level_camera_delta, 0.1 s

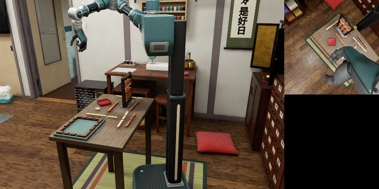R -446 242 1577, -61 77 16, 79 60 11, 46, tips 15 16 124, 24 75 126, 6 78 125, -10 40 66, -22 39 60. Base. Camera 1440, -1 35 94, 100 2 0

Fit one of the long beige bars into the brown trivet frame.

R475555471460522501481t500509500i500491500m500489500r500500500l500501501 B500500500
